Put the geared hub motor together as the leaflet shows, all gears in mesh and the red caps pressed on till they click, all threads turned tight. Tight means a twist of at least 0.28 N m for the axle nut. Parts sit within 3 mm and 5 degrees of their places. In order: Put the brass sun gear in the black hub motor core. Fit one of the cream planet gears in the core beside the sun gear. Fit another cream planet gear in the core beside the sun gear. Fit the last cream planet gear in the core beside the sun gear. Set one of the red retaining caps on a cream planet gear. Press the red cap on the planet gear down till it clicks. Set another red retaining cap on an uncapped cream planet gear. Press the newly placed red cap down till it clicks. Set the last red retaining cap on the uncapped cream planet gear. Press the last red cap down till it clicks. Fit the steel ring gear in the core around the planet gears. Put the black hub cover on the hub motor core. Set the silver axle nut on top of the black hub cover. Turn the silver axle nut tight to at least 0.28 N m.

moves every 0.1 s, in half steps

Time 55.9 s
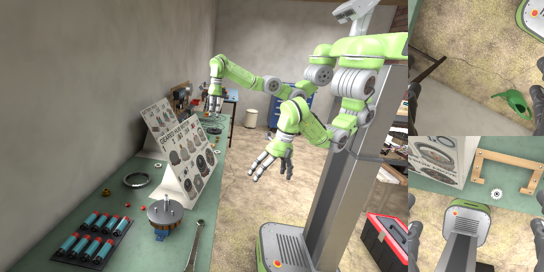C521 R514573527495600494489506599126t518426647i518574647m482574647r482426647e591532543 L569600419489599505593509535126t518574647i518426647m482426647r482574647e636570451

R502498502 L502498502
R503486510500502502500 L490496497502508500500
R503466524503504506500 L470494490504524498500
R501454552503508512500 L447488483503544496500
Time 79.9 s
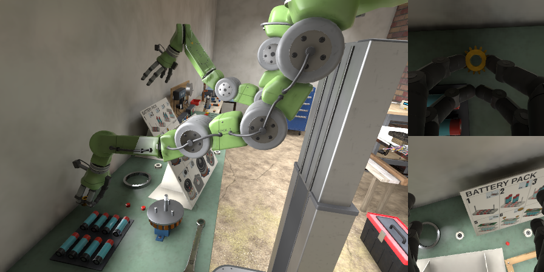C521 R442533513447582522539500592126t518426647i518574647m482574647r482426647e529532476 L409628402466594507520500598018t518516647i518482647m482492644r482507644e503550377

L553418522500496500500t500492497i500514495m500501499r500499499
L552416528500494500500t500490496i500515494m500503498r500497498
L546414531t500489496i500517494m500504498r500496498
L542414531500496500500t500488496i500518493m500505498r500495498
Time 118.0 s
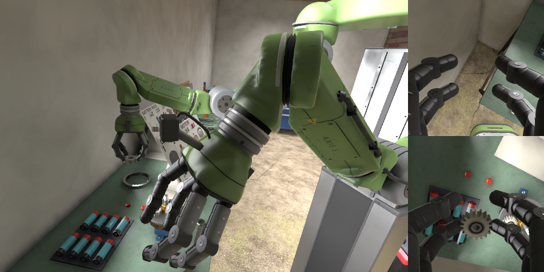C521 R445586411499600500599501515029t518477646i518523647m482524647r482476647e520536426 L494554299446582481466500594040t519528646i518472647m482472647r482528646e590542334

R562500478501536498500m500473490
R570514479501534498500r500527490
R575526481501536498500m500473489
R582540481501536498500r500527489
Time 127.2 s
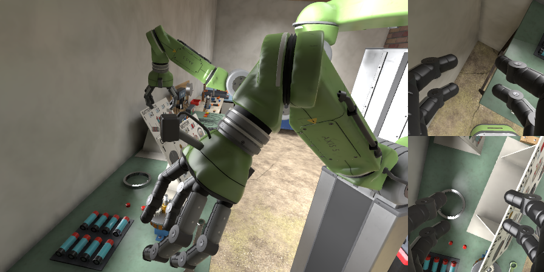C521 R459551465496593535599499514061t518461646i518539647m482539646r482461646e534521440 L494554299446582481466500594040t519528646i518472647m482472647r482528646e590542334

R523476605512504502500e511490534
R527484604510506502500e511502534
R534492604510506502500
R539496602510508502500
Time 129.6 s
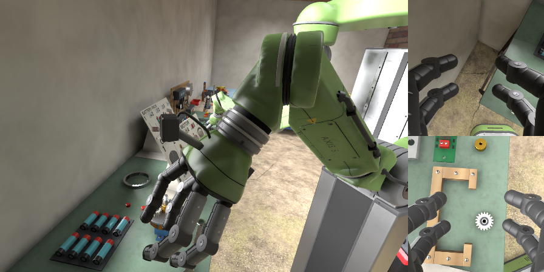C521 R525610546503585552600499496061t518461646i518539647m482539646r482461646e573560454 L494554299446582481466500594040t519528646i518472647m482472647r482528646e589543333

R523604500502498501500
R513586499
R507564498
R503534499
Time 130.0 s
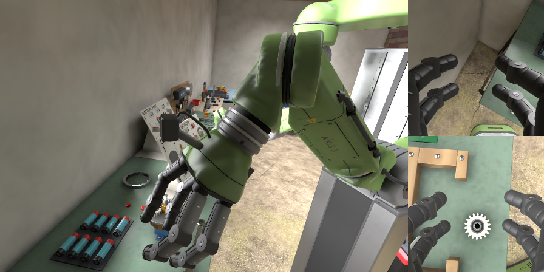C521 R528628546502585553600499497061t518461646i518539647m482539646r482461646e575565453 L494554299446582481466500594040t519528646i518472647m482472647r482528646e589543333

hold
hold
hold
hold
hold
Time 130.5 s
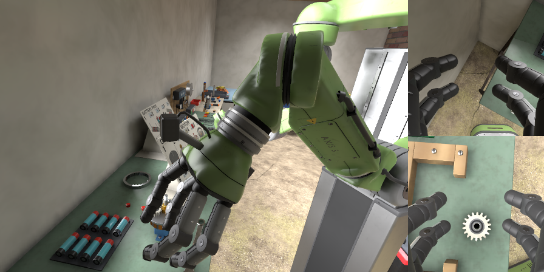C521 R528630546502585553600499497061t518461646i518539647m482539646r482461646e575565453 L494554299446582481466500594040t519528646i518472647m482472647r482528646e589543333

R503512499497504501500t500505500i500494500m500494500r500506500
R503526497497508501500t500511500i500489500m500489500r500511500
R503530497499508502500t500512500i500488500m500488500r500512500
R503522497499506502500t500511500i500489500m500488500r500512500
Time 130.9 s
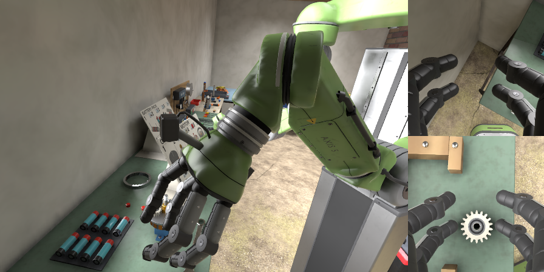C521 R529635546504585552600500493040t518472647i518528647m482529646r482472647e574566454 L494554299446582481466500594040t519528646i518472647m482472647r482528646e589543333

R503510499t500503499i500494498m500495499r500505499
Rt500508498i500487496m500488497r500512497
Rt500512496i500482494m500481494r500518494
Ri500484495m500480494r500519494
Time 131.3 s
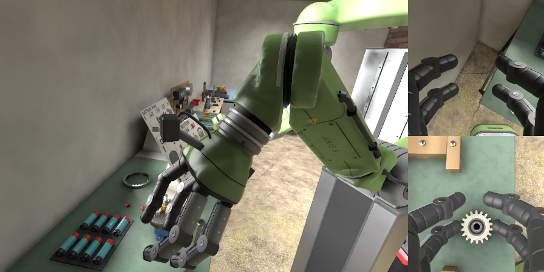C521 R529635546504585552600500492012t518484644i518512642m482525646r482476646e574566454 L494554299446582481466500594040t519528646i518472647m482472647r482528646e589543333

hold
Rt500492504i500513505m500498501r500502501
Rm500497501
Rr500503501
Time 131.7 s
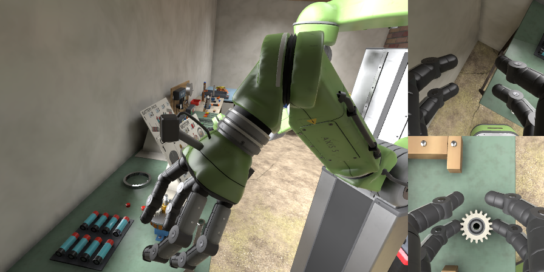C521 R528635546504585552600501492024t518479646i518520646m482525647r482475647e574566454 L494554299446582481466500594040t519528646i518472647m482472647r482528646e589543333

Rm500496500
Rt500499500m500495500r500505500
R504496500
R504484500m500494500r500506499
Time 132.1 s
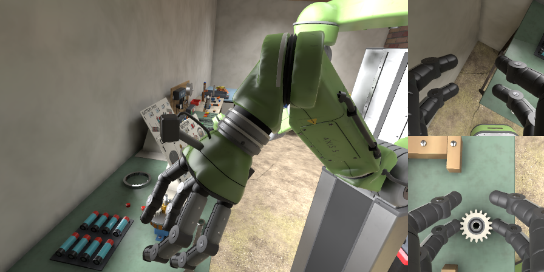C521 R529635545504586552600500492029t518478647i518522646m482525648r482474648e574566454 L494554299446582481466500594040t519528646i518472647m482472647r482528646e589543333

R503456499m500493499
R499428497r500507498
R494404493m500492498
R489390489r500508498
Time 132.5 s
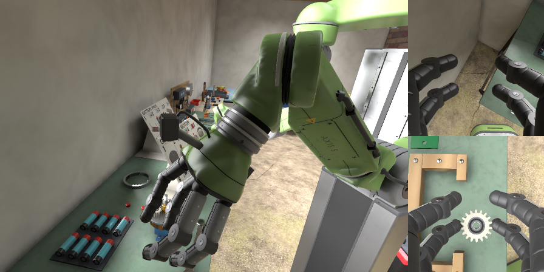C521 R528619545504585552600501492029t518478647i518522646m482525648r482475648e575563453 L494554299446582481466500594040t519528646i518472647m482472647r482528646e589543333

R482386485
R475388480m500491497r500509497
R469392474
R463394467m500490497r500510497
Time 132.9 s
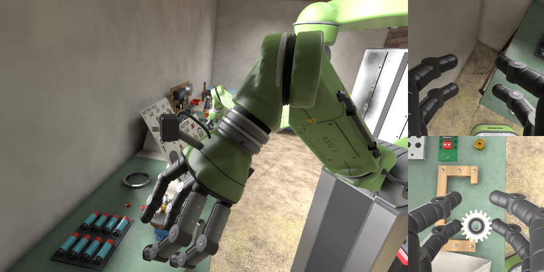C521 R522596540504585552600501492029t518478647i518522646m482525647r482475647e573557453 L494554299446582481466500594040t519528646i518472647m482472647r482528646e589543333

R457398460501498498500m500490497r500510497
R455404453500496500500m500489497
R453410444498494499500r500511497
R451414437498494499500m500489496
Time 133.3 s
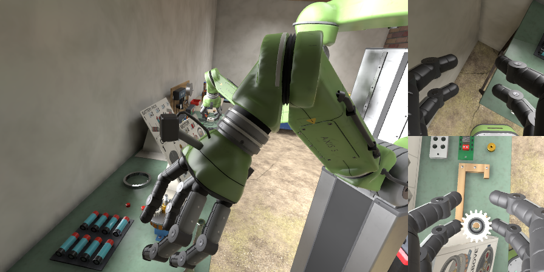C521 R512577530502585552600500495029t518477647i518522646m482525647r482475647e569550453 L494554299446582481466500594040t519528646i518472647m482472647r482528646e589543333

R449424430500494500500m500488496r500512496e472472494
R447430425500492500500e471482491 Le500496500
R448438416498488499500m500488496e470486489
R450444411498488499500m500487496r500513496e471486485
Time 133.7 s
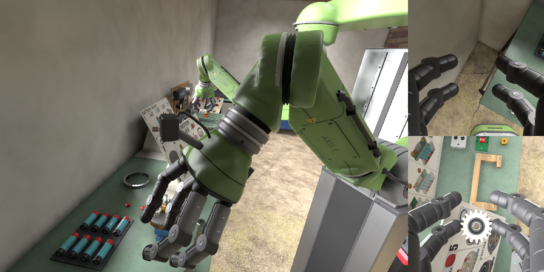C521 R501563514499585552600500502029t518477647i518522646m482525647r482475647e563546451 L494554299446582481466500594040t519528646i518472647m482472647r482528646e589543333

R454454406500486500500e478488479
R457458403499484502500e481488476
R462466396498482499500m500486496r500514496e483490472
R465474393498480499500e487492472
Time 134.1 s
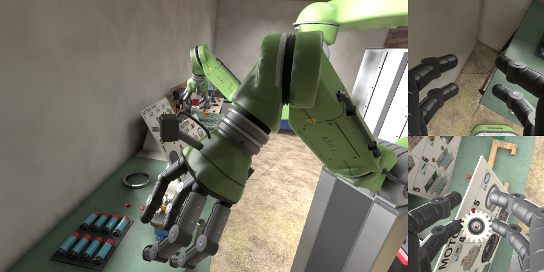C521 R492555493493585552599500514029t518477647i518522646m482525647r482475647e560543446 L494554299446582481466500594040t519528646i518472647m482472647r482528646e589543333

R469482390500480500500r500515496e493494467
R473488390500478500500m500485496
R477494389498478499500
R482500389498476499500r500516495
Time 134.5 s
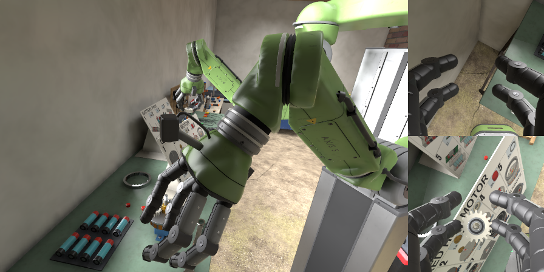C521 R485553470485585550596500529029t518477647i518522646m482525647r482475647e559542439 L494554299446582481466500594040t519528646i518472647m482472647r482528646e589543334

R484508387497476501500m500484495
R489514387499474502500
R491520388500474500500m500483495r500517495
R493524388498474499500
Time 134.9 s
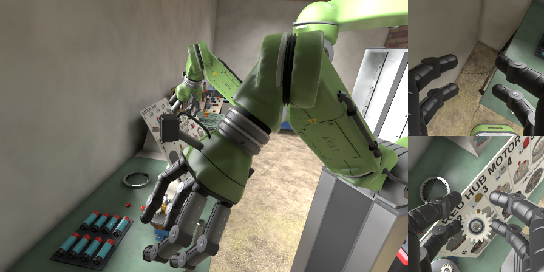C521 R482556446476585547589500546029t518477647i518522646m482524647r482476647e562543432 L494554299446582481466500594040t519528646i518472647m482472647r482528646e590543334

R496530392498474499500
R499536393498474499500m500482495r500518495
R501544396498474499500
R502548398497474501500
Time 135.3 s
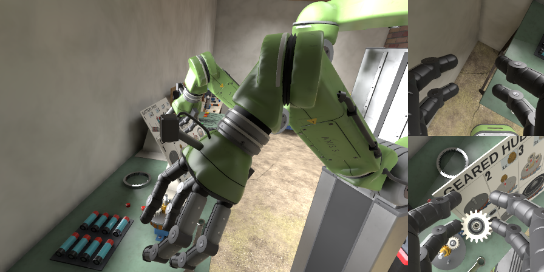C521 R481565423468585541579500562029t518477647i518522646m482524647r482476647e563547427 L494554299446582481466500594040t519528646i518472647m482472647r482528646e589543334

R502554403499476502500m500481494r500519494
R503560405499476502500
R504568410498476499500
R506574417498478499500r500520494
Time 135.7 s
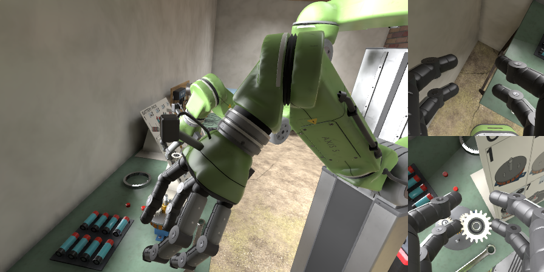C521 R481578403461585535567500574029t518477647i518522646m482524647r482476647e564555422 L494554299446582481466500594040t519528646i518472647m482472647r482528646e590543334

R505580423497480501500m500480494
R504586431497482501500
R504592444497484501500m500480493r500520493
R503594458497488501500m500479493r500521493
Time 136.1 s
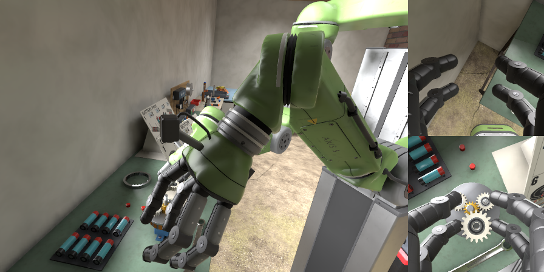C521 R482597389457585530558500582029t518477647i518522646m482524647r482476647e565562419 L494554299446582481466500594040t519528646i518472647m482472647r482528646e590543334

R503584474498492499500
R501570485
R501552496499498502500
R502536501m500478492r500522492
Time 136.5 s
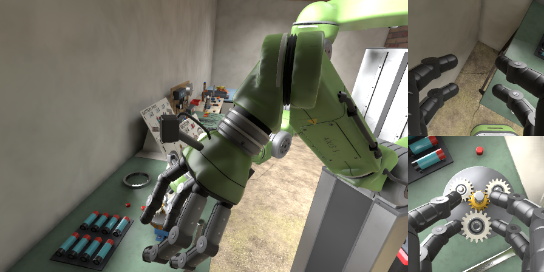C521 R482610386456585529556500583029t518477647i518522646m482524647r482476647e566566419 L494554299446582481466500594040t519528646i518472647m482472647r482528646e590543334

R501518503
R501506503
Rm500477492
Rr500523492
hold
R500500504500496500500
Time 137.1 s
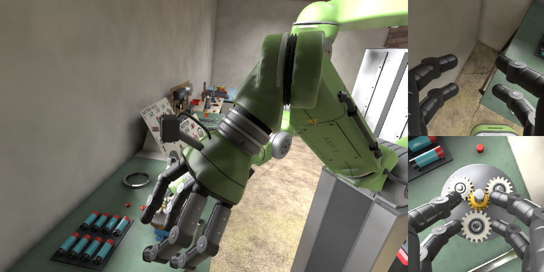C521 R482612386456585529555500583029t518477647i518522646m482524647r482476647e567567419 L494554299446582481466500594040t519528646i518472647m482472647r482528646e590543334

R502504507500494500500m500476491
R502508505r500524491
R501510503
R502510501
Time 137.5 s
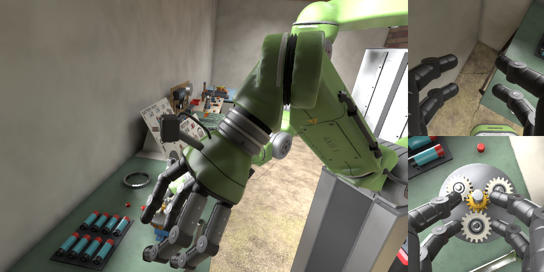C521 R482614387455585528553500585029t518477647i518522646m482524647r482476647e568568420 L494554299446582481466500594040t519528646i518472647m482472647r482528646e590543334

R502510501
R502510501m500475491r500525491
R502510501
R502510501m500475490r500525490
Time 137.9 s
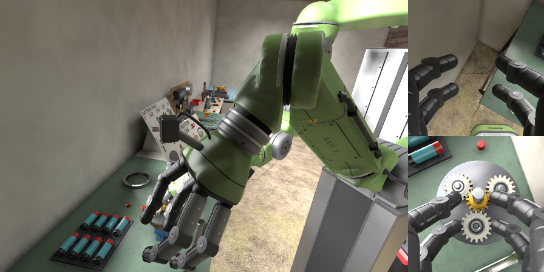C521 R482616387455585528553500585029t518477647i518522646m482524647r482476647e568569420 L494554299446582481466500594040t519528646i518472647m482472647r482528646e590543334

R502510501
R502510501m500474490r500526490
R502510501
hold
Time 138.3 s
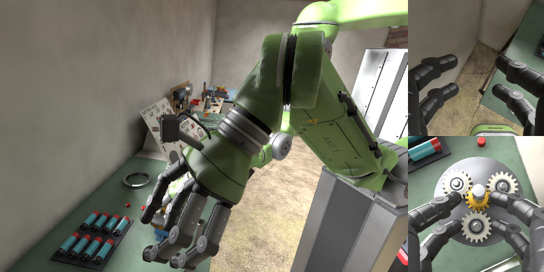C521 R482619386455585528553500585029t518477647i518522646m482524647r482476647e568569420 L494554299446582481466500594040t519528646i518472647m482472647r482528646e590543334

hold
Rt500497500i500503500m500476490r500524490
Rt500492500i500509500m500482492r500518492
Rt500489500i500511500m500487493r500513493
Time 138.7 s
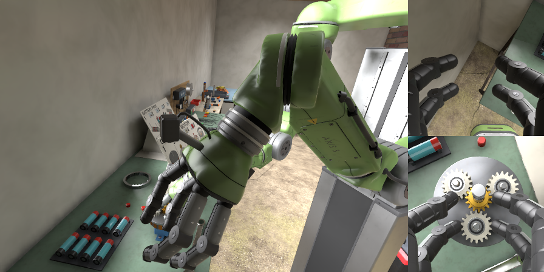C521 R482619386455585528553500585039t518472647i518528647m482524646r482476646e568569420 L494554299446582481466500594040t519528646i518472647m482472647r482528646e590543333

Rm500489494r500511494
Rm500490495r500510495
R504498501m500492497r500508497
Rm500493498r500506498
Rm500495499r500505499
Rm500497499r500504499
Rm500498500r500502500
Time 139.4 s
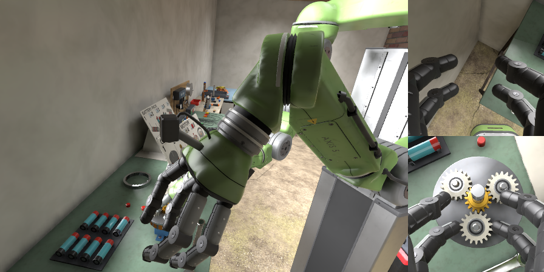C521 R482619387455585528553500585052t518466647i518534647m482525644r482474645e568569421 L494554299446582481466500594040t519528646i518472647m482472647r482528646e590543334

Rm500500501r500501500
Rm500502501r500499500
Rm500503501r500498501
Rm500504501r500497501
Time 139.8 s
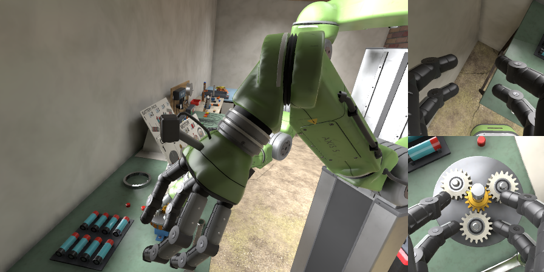C521 R482619387455585528553500585052t518466647i518534647m482527645r482472645e568569421 L494554299446582481466500594040t519528646i518472647m482472647r482528646e590543334

Rm500505501r500495501
Rm500506501r500495501
Rm500506501r500495501
Rm500506501
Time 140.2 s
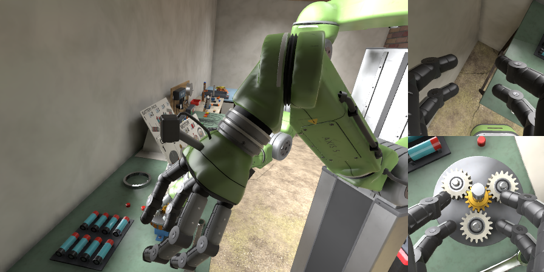C521 R482619386455585528553500585052t518466647i518534647m482532646r482468646e568569420 L494554299446582481466500594040t519528646i518472647m482472647r482528646e590543333

Rm500505501
Rr500497500
R501498503m500504501
R501488503
R501478503r500501500
R502470501m500499500r500501500
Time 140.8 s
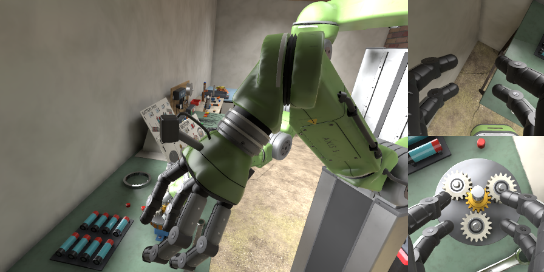C521 R482616387455585528553500585052t518466647i518534647m482536647r482465646e568569421 L494554299446582481466500594040t519528646i518472647m482472647r482528646e590543333

R502470501m500498499
R502480501
hold
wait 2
Rt500498501i500502501m500502501r500498501
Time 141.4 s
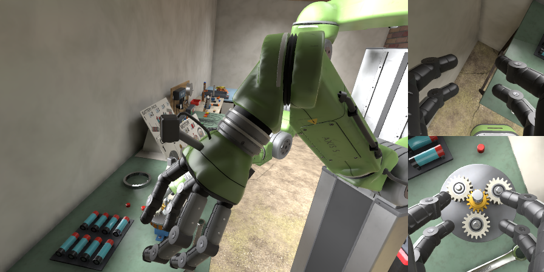C521 R482613387455585528553500585052t518466647i518534647m482534646r482466647e568568420 L494554299446582481466500594040t519528646i518472647m482472647r482528646e590543334

Rt500488503i500512503m500511503r500489503
Rt500478503i500526503m500525503r500475503
Rt500469500i500533500m500533500r500467500
Rt500473497i500528497m500528497r500472497
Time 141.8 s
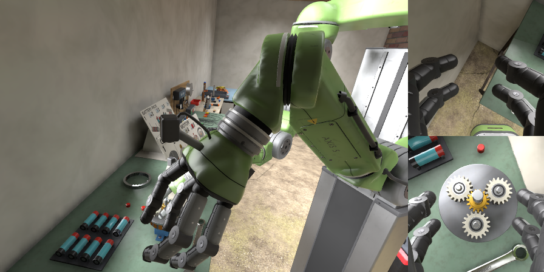C521 R482613387455585528553500585100t518443650i518558650m482558650r482442650e568568420 L494554299446582481466500594040t519528646i518472647m482472647r482528646e590543334

Rt500483497
Rt500493498i500506498r500494498
hold
hold
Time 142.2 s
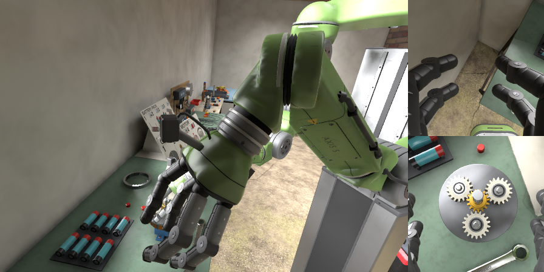C521 R482613387455585528553500585126t518426647i518574647m482574647r482426647e568568420 L494554299446582481466500594040t519528646i518472647m482472647r482528646e590543334

R493496506500498500500t500509500i500495500m500495500r500505500
R485494511t500513500i500489500m500489500r500511500
R474492518500496500500i500489500m500489500r500511500
R469492520500494500500t500507499i500490499m500490499r500510499
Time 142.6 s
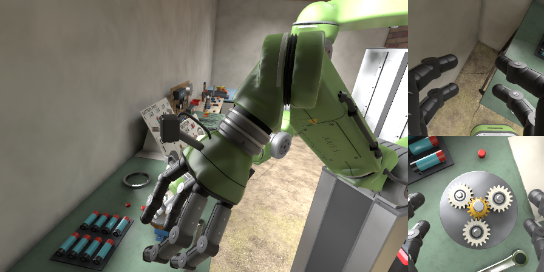C521 R479612388455585527552500586109t518438647i518563647m482563647r482437647e566567421 L494554299446582481466500594040t519528646i518472647m482472647r482528646e590543334

R466494522500494500500t500505499i500490499m500489499r500510499
R466494523499494502500t500505500i500489500m500489500r500511500
R464494521499494502500t500506500i500488500m500488500r500512500
R464494521t500507500i500488497m500487496r500512497
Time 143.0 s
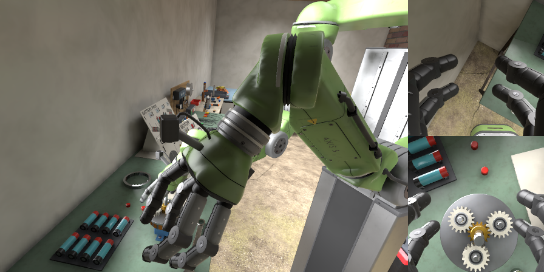C521 R471611393454585525548500588089t518445647i518550647m482550647r482450647e563567421 L494554299446582481466500594040t519528646i518472647m482472647r482528646e590543334

R464496521500496500500t500508500i500488493m500488492r500512493
R464496521500494500500t500508500i500488486m500487486r500513486
R465498519t500508497i500488487m500488488r500512487
R463500518501496503500t500509493i500489491m500489492r500510491
